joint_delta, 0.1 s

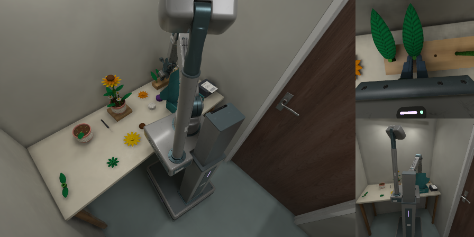R joints 23 48 4 110 84 10 -113, 597 -146 62, 40 7 -91, 16 -99 0, 7. Torso joints 600. Base. Camera -379 415 1019, 48 -38 -79, -54 -84 8

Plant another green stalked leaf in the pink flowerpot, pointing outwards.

R502499503502504498495499 B500500500
